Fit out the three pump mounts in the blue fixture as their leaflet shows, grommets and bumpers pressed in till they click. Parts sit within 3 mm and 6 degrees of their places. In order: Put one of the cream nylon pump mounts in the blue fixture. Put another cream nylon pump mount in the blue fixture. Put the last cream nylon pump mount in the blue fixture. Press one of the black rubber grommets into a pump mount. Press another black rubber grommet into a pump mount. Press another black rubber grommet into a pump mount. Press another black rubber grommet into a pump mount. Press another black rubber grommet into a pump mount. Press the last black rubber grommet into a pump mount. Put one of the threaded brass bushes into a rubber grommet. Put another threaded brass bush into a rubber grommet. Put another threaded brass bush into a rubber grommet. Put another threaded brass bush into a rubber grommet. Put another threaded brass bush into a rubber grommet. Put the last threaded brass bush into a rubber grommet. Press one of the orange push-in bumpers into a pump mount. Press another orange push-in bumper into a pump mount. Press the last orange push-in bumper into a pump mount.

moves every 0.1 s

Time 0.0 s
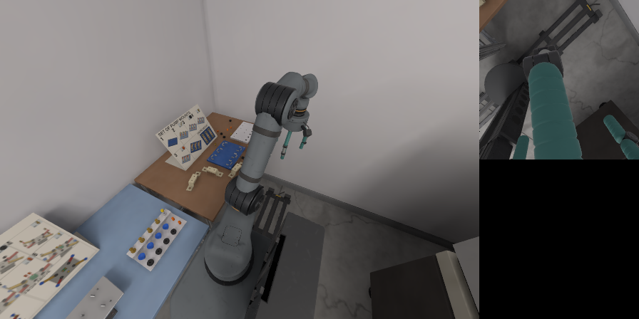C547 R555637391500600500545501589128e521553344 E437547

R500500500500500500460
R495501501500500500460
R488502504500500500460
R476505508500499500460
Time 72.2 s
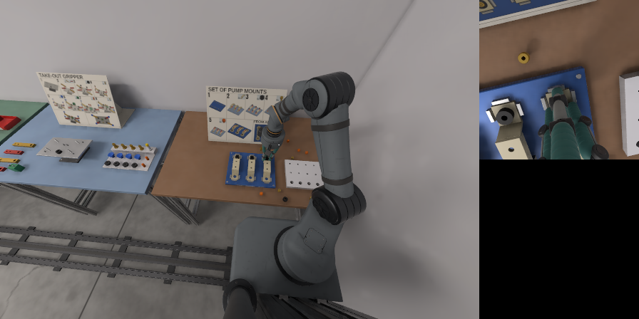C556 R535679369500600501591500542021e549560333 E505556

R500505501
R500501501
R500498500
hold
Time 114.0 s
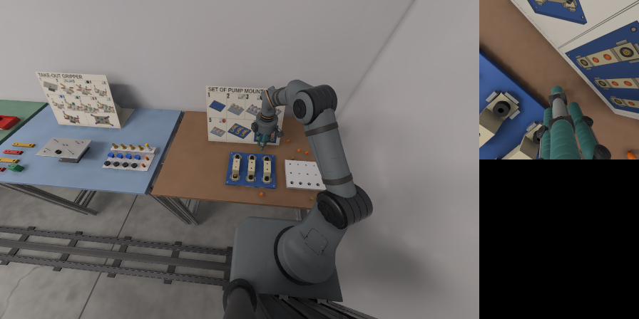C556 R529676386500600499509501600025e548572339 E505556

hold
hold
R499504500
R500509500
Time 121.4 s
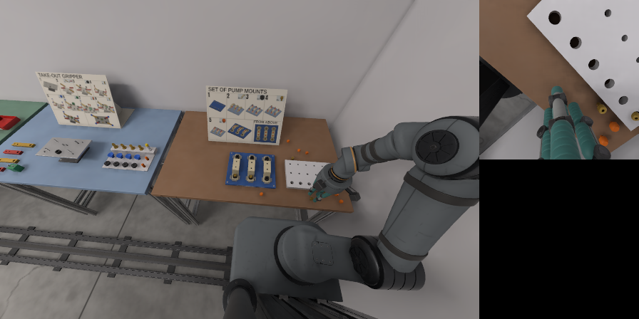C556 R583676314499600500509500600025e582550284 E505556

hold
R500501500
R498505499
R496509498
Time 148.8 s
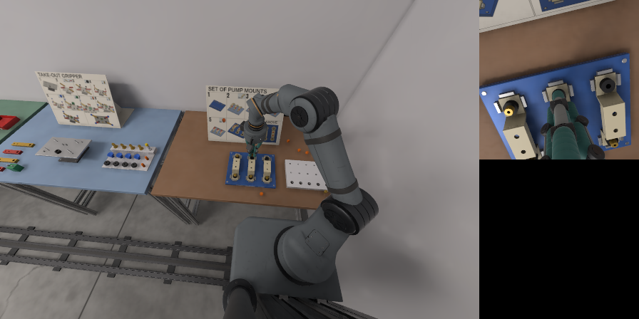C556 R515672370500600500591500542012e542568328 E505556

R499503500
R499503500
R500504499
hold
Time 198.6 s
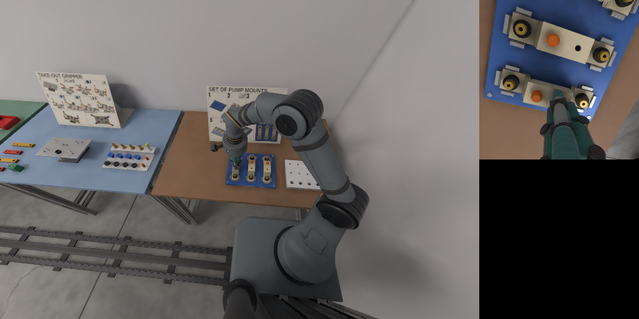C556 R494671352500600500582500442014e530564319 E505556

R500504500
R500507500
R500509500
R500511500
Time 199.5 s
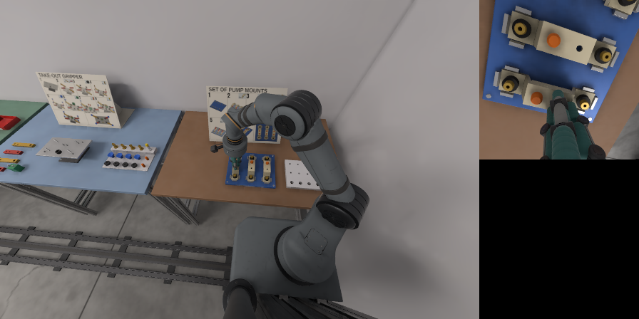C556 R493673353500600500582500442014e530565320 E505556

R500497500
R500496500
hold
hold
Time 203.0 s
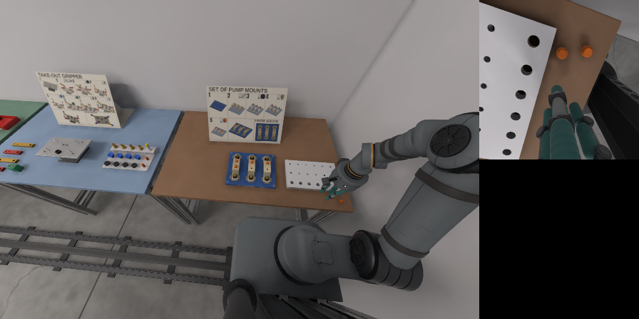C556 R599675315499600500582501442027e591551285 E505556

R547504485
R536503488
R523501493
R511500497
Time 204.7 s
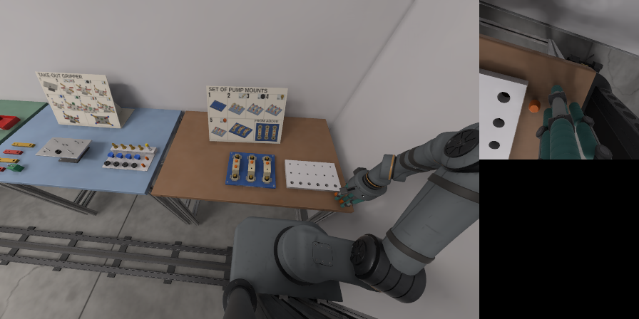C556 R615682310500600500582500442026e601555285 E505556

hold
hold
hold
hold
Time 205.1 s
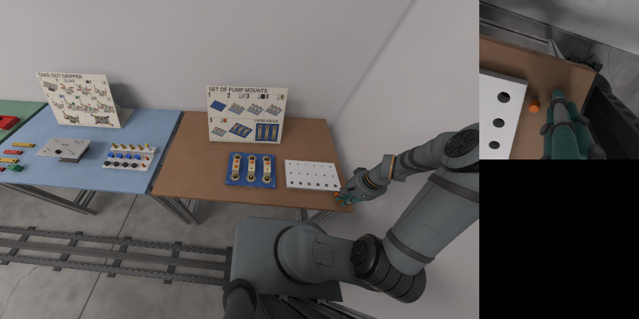C556 R615682310500600500582500442015e601555285 E505556

hold
hold
hold
hold
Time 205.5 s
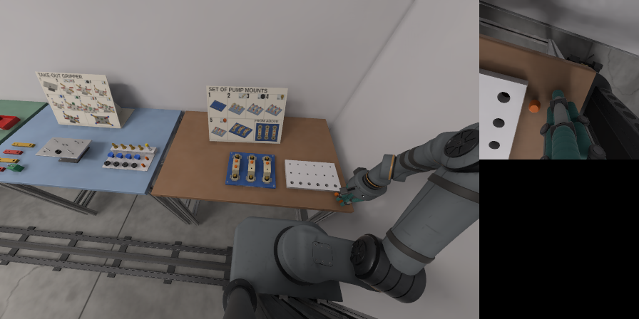C556 R615682310500600500582500442014e601555285 E505556

R500493500
R497485501
R486479505
R472479511
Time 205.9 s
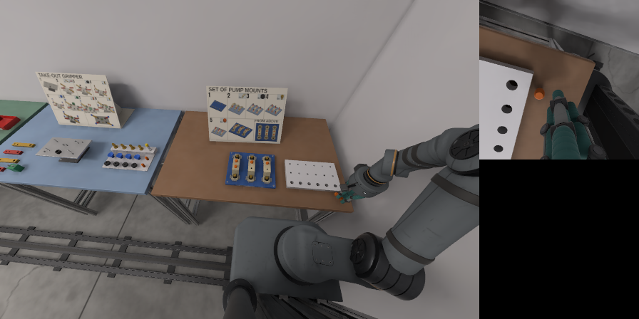C556 R611675312500600501582500442014e598552283 E505556

R460485516
R453493519
R451497519
R451498519
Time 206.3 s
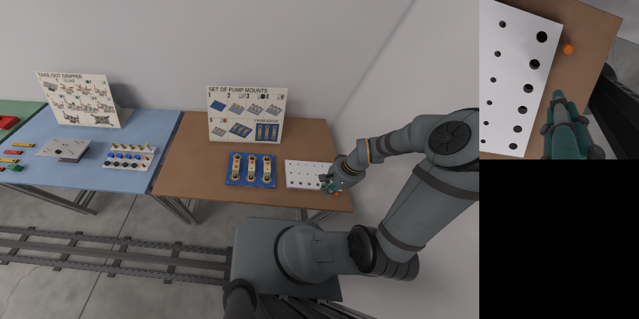C556 R594672318501600500582499442014e587549286 E505556

R451498519
R451497520
R451496520
R451497519
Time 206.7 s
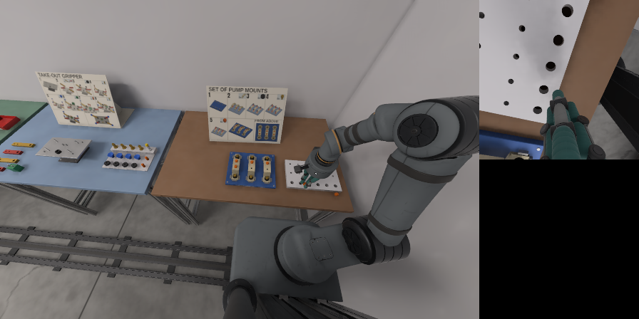C556 R574670327501600500582499442014e577548292 E505556

R451497519
R451497519
R451497519
R451497519500500501500e475508516
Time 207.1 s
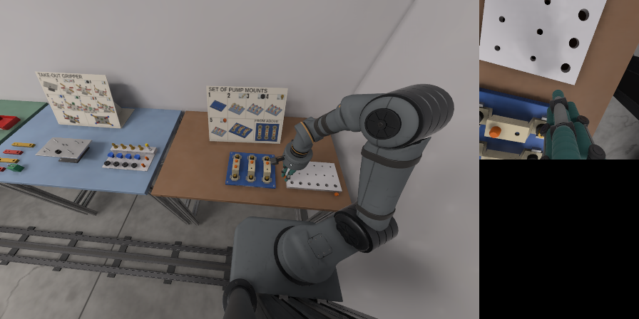C556 R550669336501600500582499442014e566549300 E505556

R451497519
R452497518
R452497519
R452497520
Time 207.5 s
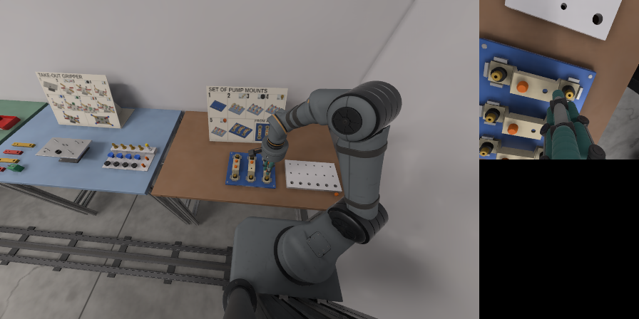C556 R532668343501600500581499442014e555553308 E505556

R453497519
R457498517
R471504511
R486509506
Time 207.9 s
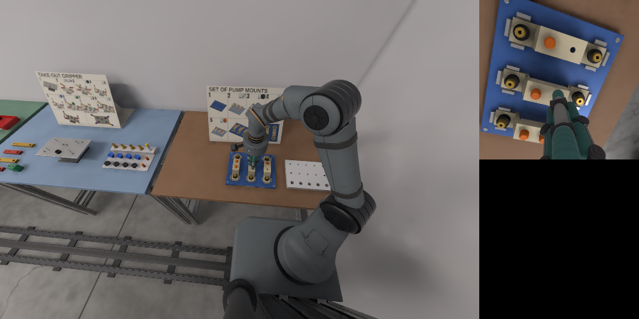C556 R514668350501600499582499442014e544557315 E505556

R496507502
hold
R501500500500500501500
hold
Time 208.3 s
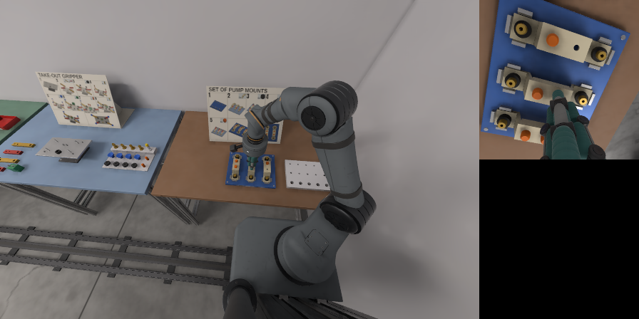C556 R513670351500600500582500442014e543558316 E505556

hold
R500502500
R500504499
R500505500
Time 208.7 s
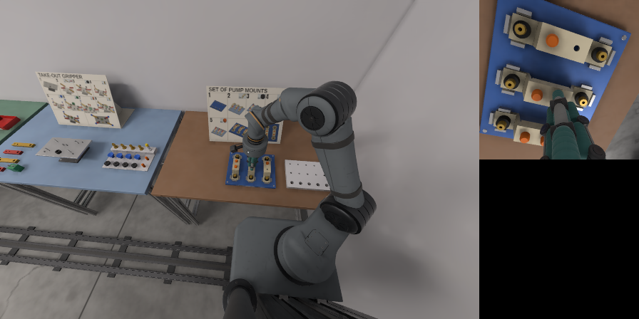C556 R514671350500600500581500442014e543558316 E505556

R500504500
hold
hold
hold
R500504500
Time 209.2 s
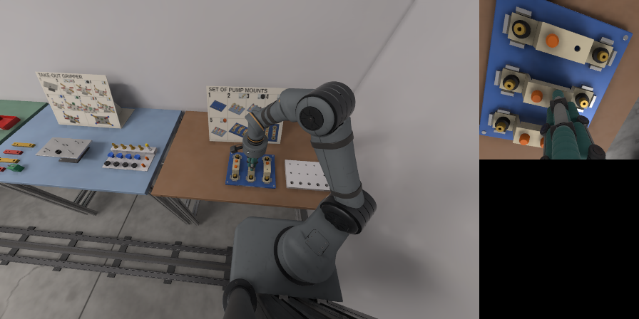C556 R513672351500600500582500442014e542558317 E505556

R500508500
R500510500
R500510500
R500510500
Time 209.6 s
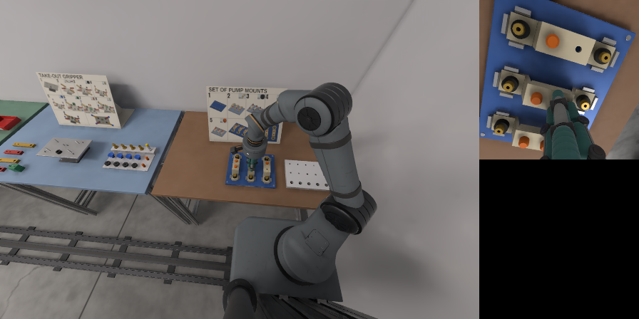C556 R513673351500600500581501442014e541559318 E505556

hold
R500507500
R500503500
R500500500
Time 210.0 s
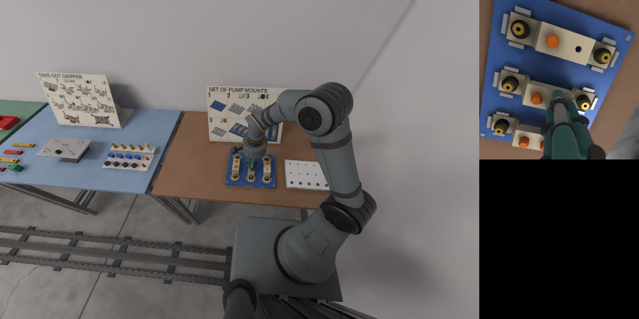C556 R513673351500600500581500442014e542559317 E505556

R500497500
R500496500
hold
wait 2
R500501500
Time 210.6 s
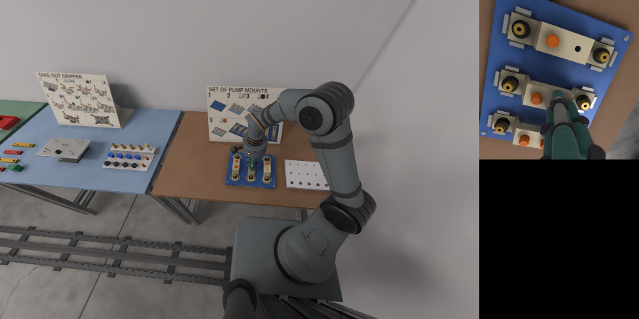C556 R513672351500600500582500442014e542559317 E505556

R500502500500500500510
R500502500500500500508
hold
hold
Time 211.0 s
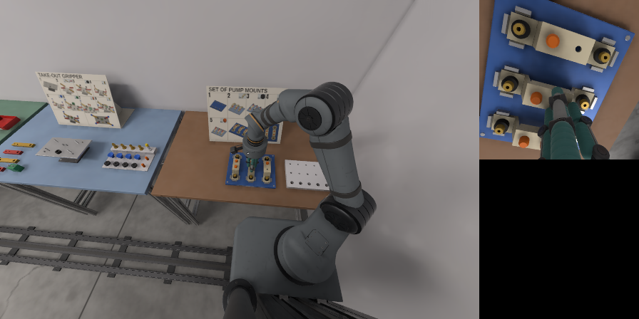C556 R513673351500600500582500442022e542559317 E505556

hold
hold
hold
hold
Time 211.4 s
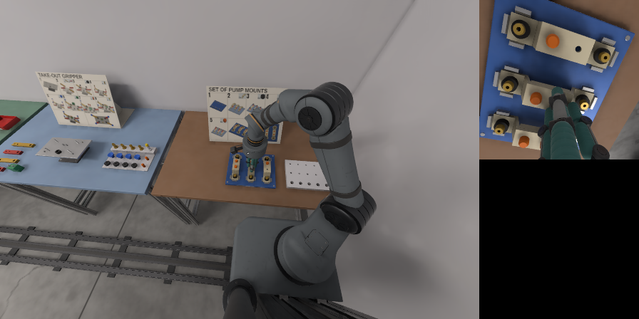C556 R513673351500600500582500442022e542559317 E505556

R500492500
R503485499500500500504
R517485494
R533490489
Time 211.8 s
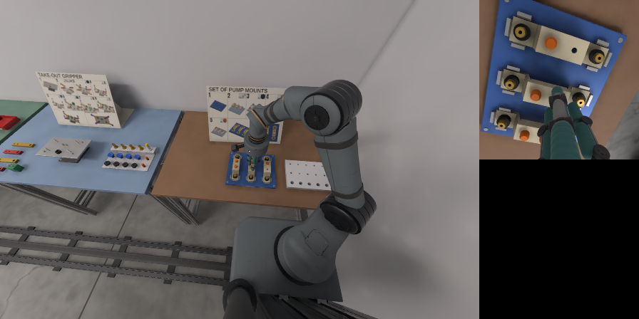C556 R515669350500600500582500442023e545556314 E505556

R545497486
R550502485
R551505484
R551506484
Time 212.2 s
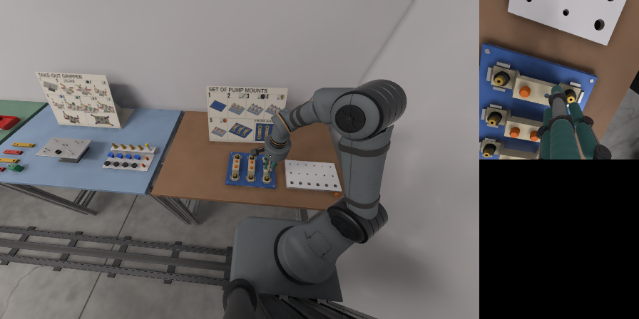C556 R537668343499600500582501442026e558552307 E505556

R551506484
R551505484500500499500e527497484
R551505483e527499483
R551505483e526500485
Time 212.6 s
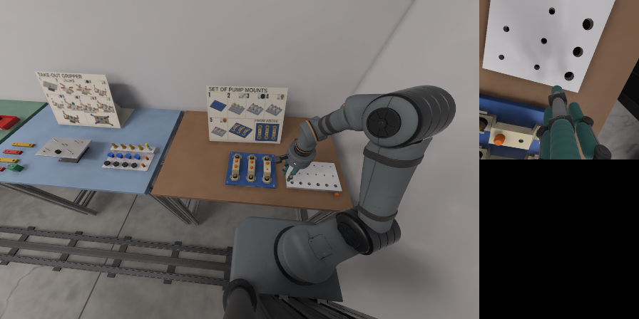C556 R559670336499600500582501442026e570550300 E505556

R551505484
R552506485
R552506484
R551505484
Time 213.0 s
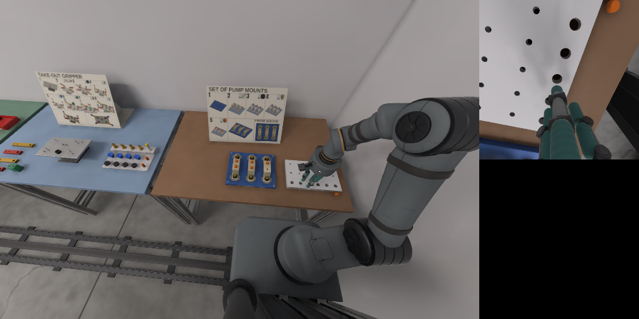C556 R581673329499600500582501442026e581550295 E505556

R551505484
R551505484
R550505484
R547505485
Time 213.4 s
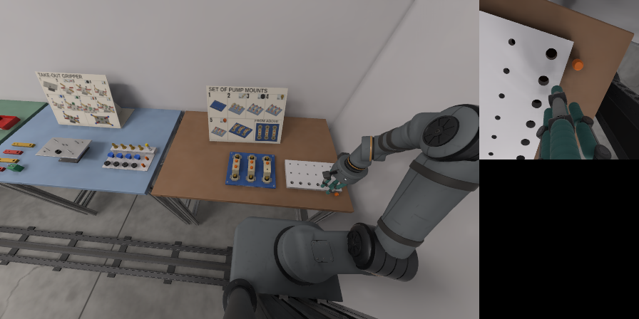C556 R599675323499600500582501442026e593552290 E505556

R536503489
R523502493
R511501498
hold
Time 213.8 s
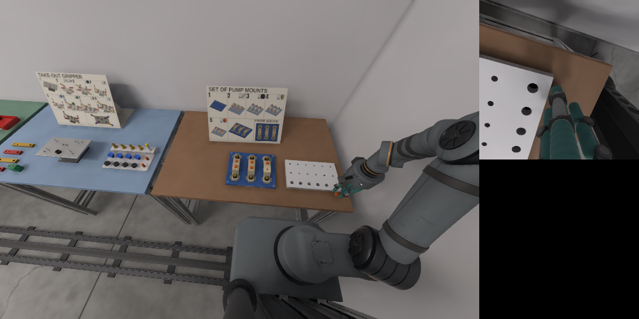C556 R613676318499600500582501442026e599553288 E505556

hold
hold
R498502496
R498505493
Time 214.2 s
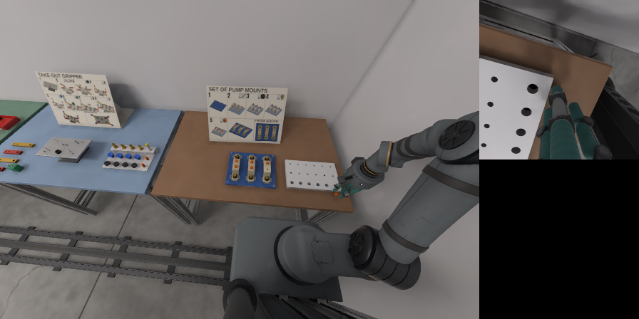C556 R613676318500600500582500442026e599553288 E505556

R499509494
R499511497
R500510500
R500507501
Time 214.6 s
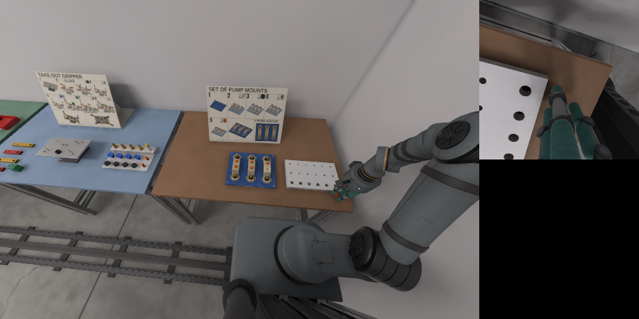C556 R612680316500600500582500442026e600555290 E505556

R500504500
hold
hold
R500500500500500500493
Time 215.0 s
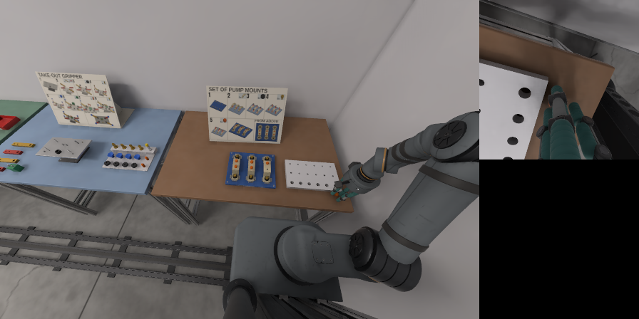C556 R613681316500600500582500442026e600556291 E505556

hold
hold
hold
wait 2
R499499499
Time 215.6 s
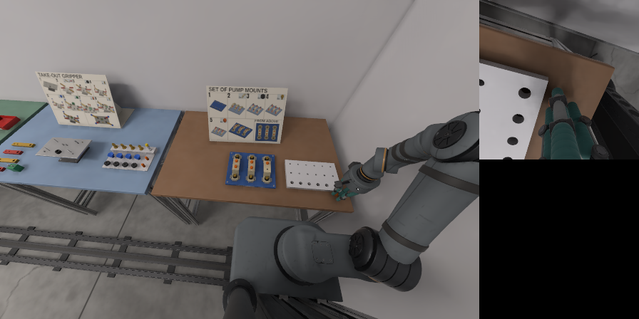C556 R613681316500600500582500442020e600556291 E505556

R498499497e498499495
R497500496e498501495
R497501496500500500507
hold
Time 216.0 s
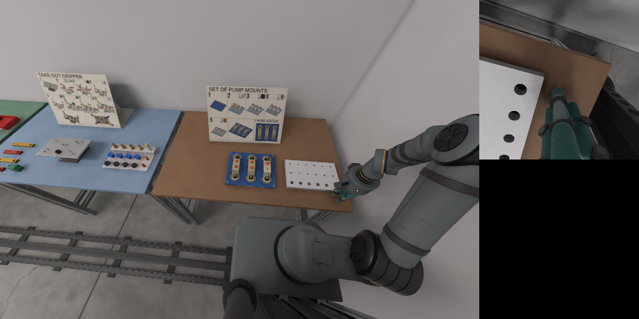C556 R611681315500600500582500442022e599556289 E505556

hold
hold
hold
R501500504
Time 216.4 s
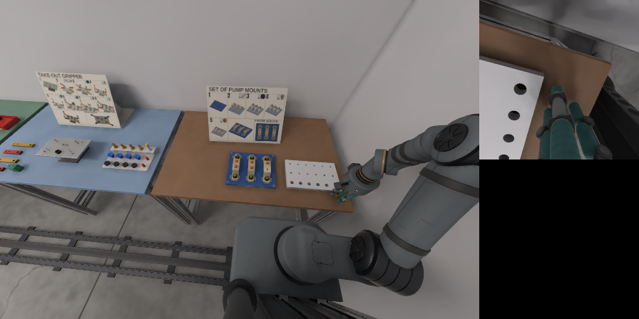C556 R611681315500600500582500442027e599555289 E505556

R501500508
hold
R500500502
R500500500
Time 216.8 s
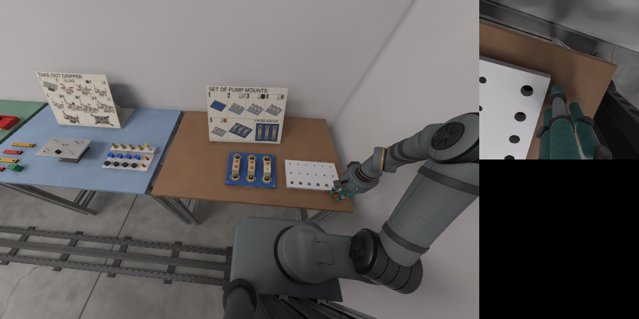C556 R612681317500600500582500442027e599556291 E505556

hold
R500500500500500500473
R500500500
hold
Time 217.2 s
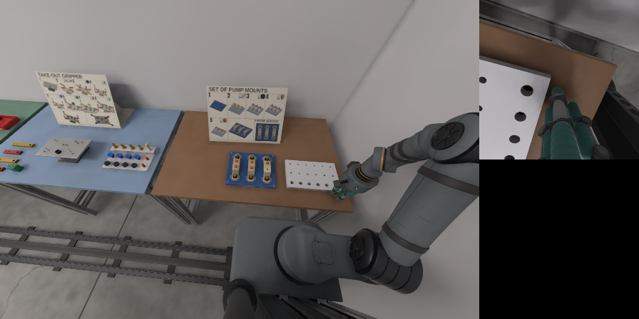C556 R612681317500600500582500442018e599556291 E505556

hold
hold
hold
hold
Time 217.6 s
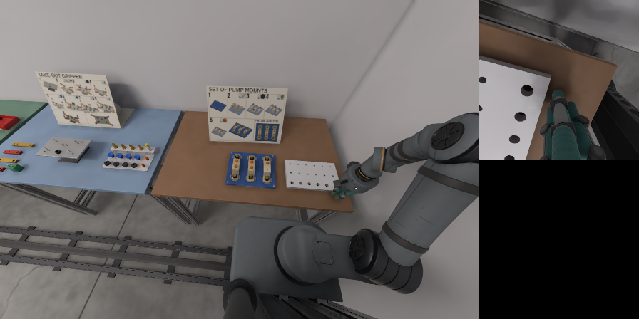C556 R612681317500600500582500442014e599556291 E505556

hold
hold
hold
R500492500
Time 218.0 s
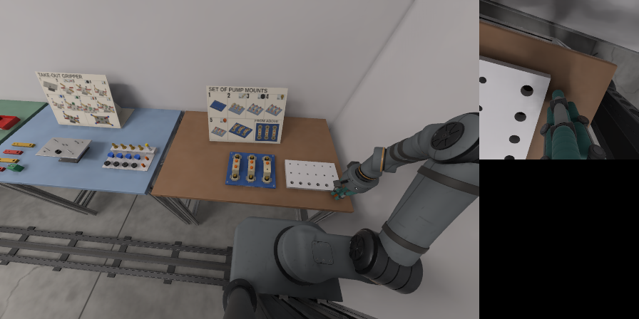C556 R612681317500600500582500442014e599556291 E505556

R497483501
R482478507
R466479513
R454486519
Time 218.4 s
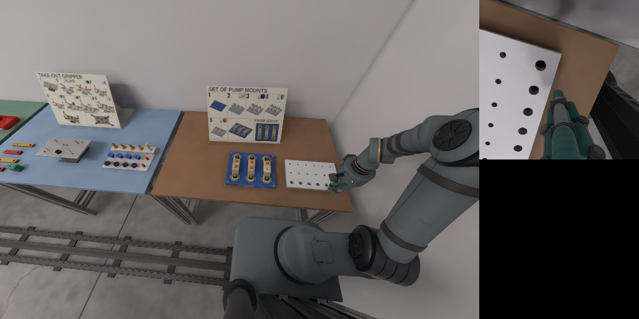C556 R602672321500600500581500442014e593551288 E505556

R448493521
R447496521
R447496521
R446495521
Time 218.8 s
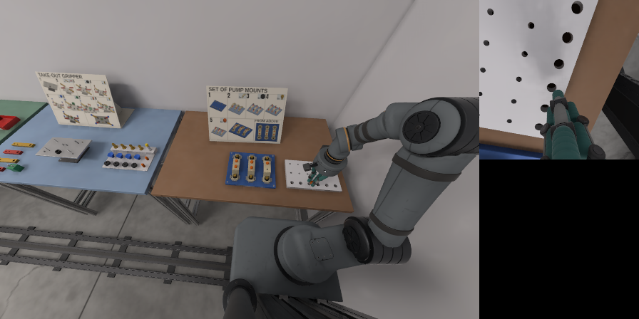C556 R580670330501600500581499442014e581549294 E505556

R446495522
R447496521e476504514
R447496521
R447496521
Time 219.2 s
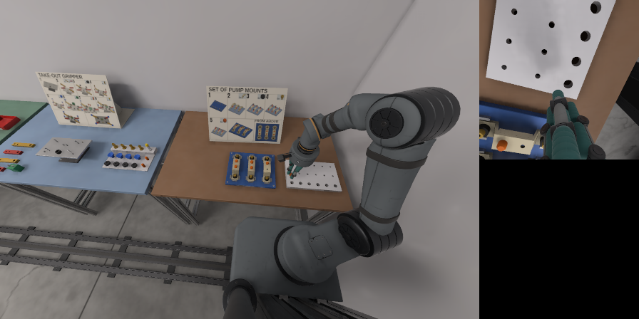C556 R557668339501600500582499442014e570550301 E505556

R447496522
R448496521
R452497519
R467503513
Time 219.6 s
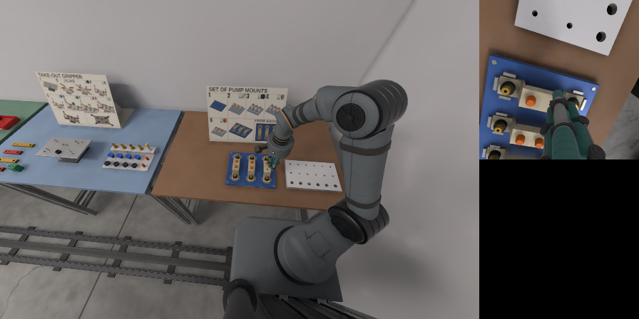C556 R536667348501600499582499442014e558553309 E505556

R483509508
R495507503
hold
hold
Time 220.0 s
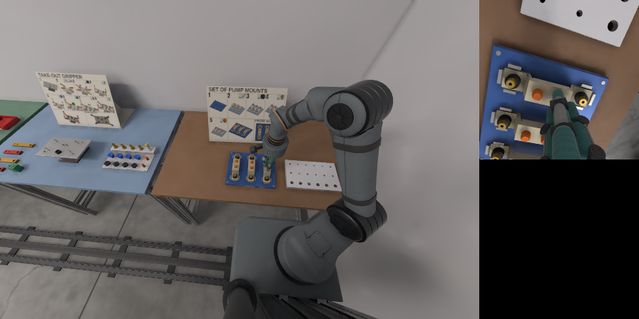C556 R533669349500600500582500442014e555555312 E505556

R500500500
hold
R500502500
R500504500
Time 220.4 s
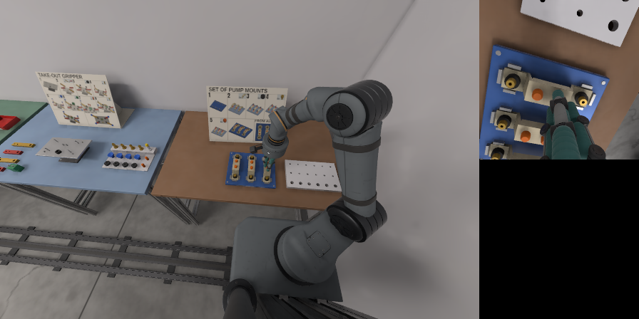C556 R533670349500600500582500442014e555555312 E505556

R500504500
R500504500
hold
hold
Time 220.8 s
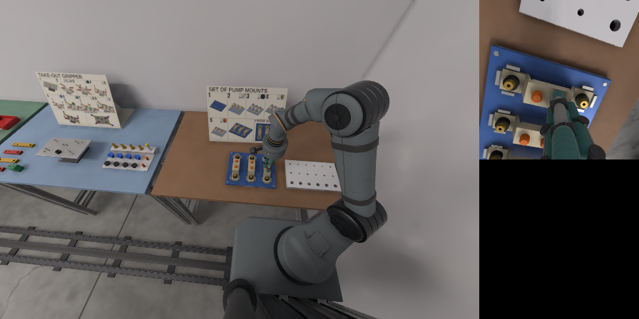C556 R533671349500600500582500442014e554555313 E505556

hold
R500504500
R500508500
R500510500
R500510500
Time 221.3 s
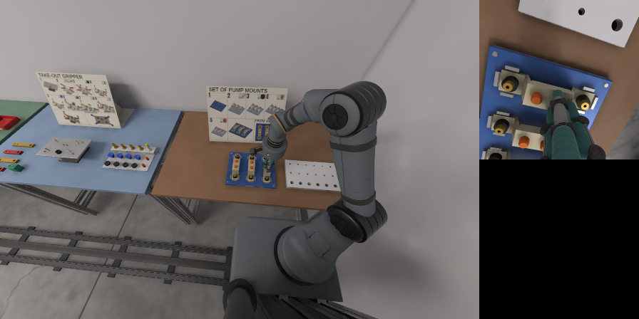C556 R533673349500600500582500442014e554556314 E505556

R500511500
R500510500
R500507500
R500504500
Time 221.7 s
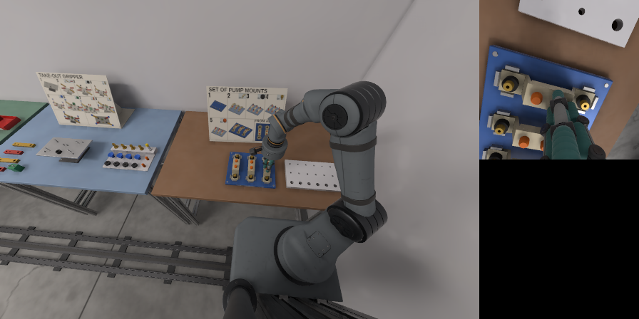C556 R533673349500600500582500442014e554556314 E505556

R500500500
R500497500
R500496500
hold
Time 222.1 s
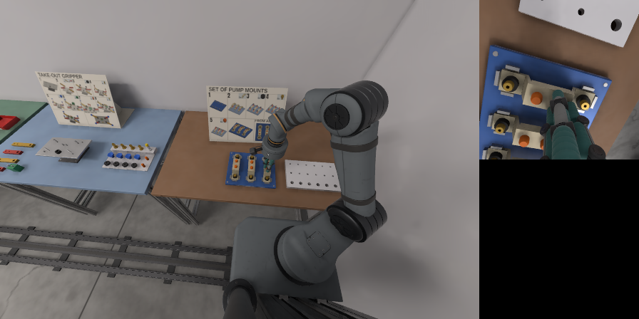C556 R533672349500600500582500442014e554556313 E505556

hold
hold
R500501500
R500502500500500500510
R500502500500500500508
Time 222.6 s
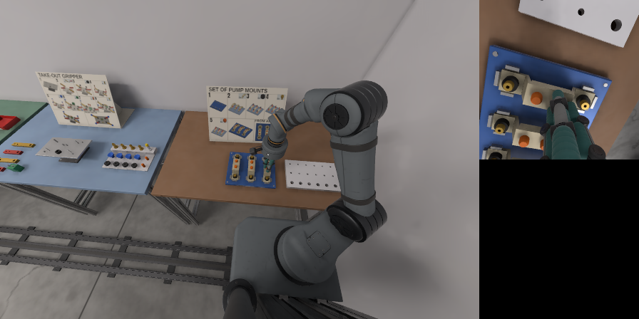C556 R533672349500600500582500442014e554556313 E505556

hold
hold
hold
hold
hold
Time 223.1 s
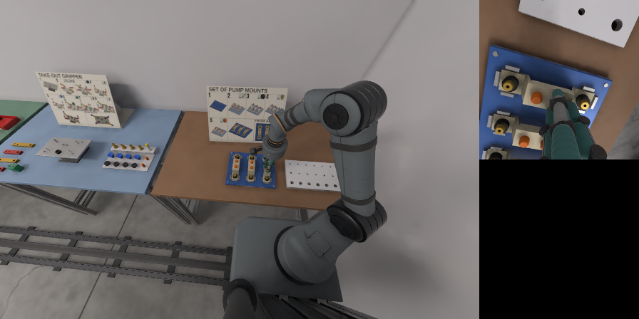C556 R533672349500600500582500442020e554556314 E505556

hold
hold
hold
R500492500
R498481500500500500540
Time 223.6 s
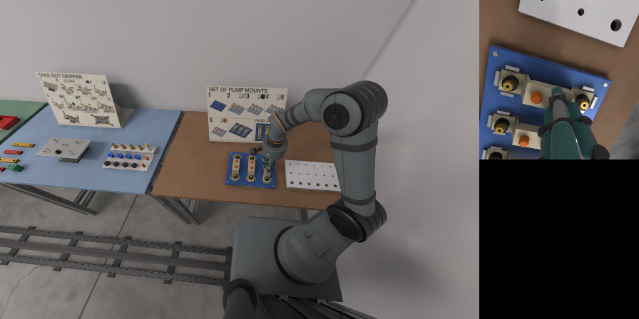C556 R533672349500600500582500442022e554555313 E505556

R489469502500500500540
R478462504500500500540
R466462507500500500540
R458466508500500500540
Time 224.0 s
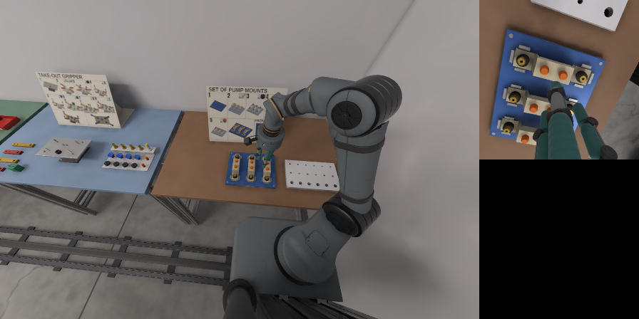C556 R525656351500600500581501442043e553551309 E505556

R454468509499500499540
R453468509499500499540
R454469509500500500535
R457471508
